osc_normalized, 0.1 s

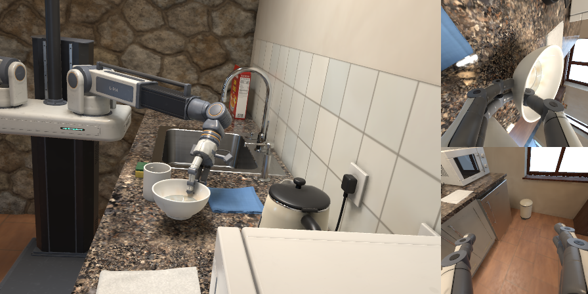R 653 -183 176, 79 36 -50, 40 -92 -3, 126, tips 0 -75 146, 12 74 147, -12 74 147. L 590 556 72, 63 -29 -72, 65 -32 70, 0, tips 0 8 145, 12 -7 146, -12 -7 146. Camera 1507 500 511, -94 13 -32, 9 99 11

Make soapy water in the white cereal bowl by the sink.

[0.000, 0.000, 0.000, 0.000, 0.000, 0.000, -1.00, 0.000, 0.000, 0.000, 0.000, 0.000, 0.000, 0.000, 0.000, 0.000, -0.099, 0.052, 0.003, -0.002, -0.007, 0.106, 1.00, 0.000, 0.000, 0.000, 0.000, 0.000, 0.000, 0.000, 0.000, 0.000]
